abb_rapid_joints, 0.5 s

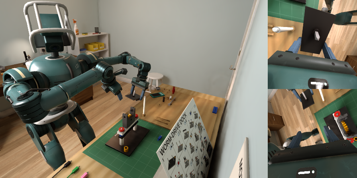R joints 98 19 -80 100 -66 69 8, 368 92 242, -17 56 -81, 93 -18 -32, 76. L joints 88 79 -86 113 -73 91 -57, 361 327 121, -14 -24 -96, -99 5 13, 69. Torso joints 333. Base. Camera 859 -525 637, -47 77 -42, 85 53 3
T_ROB_R: MoveAbsJ [97.6,19.1,-79.9,100.4,-65.8,68.6,7.5], vmax, fine, tool0;
T_ROB_R: g_MoveTo 75.8;
T_ROB_L: MoveAbsJ [88.4,78.5,-85.9,112.7,-73.2,91.3,-57.5], vmax, fine, tool0;
T_ROB_L: g_MoveTo 69.3;
Set_torso [333.0];
Set_base [0.0,0.0,0.0];

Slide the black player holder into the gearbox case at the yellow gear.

T_ROB_R: MoveAbsJ [94.6,20.8,-81.2,108.2,-68.5,56.0,16.0], vmax, fine, tool0;
T_ROB_R: g_MoveTo 92.3;
T_ROB_L: MoveAbsJ [88.8,72.5,-84.9,114.5,-46.9,84.9,-49.5], vmax, fine, tool0;
T_ROB_L: g_MoveTo 59.3;
Set_base [0.0,0.1,0.0];
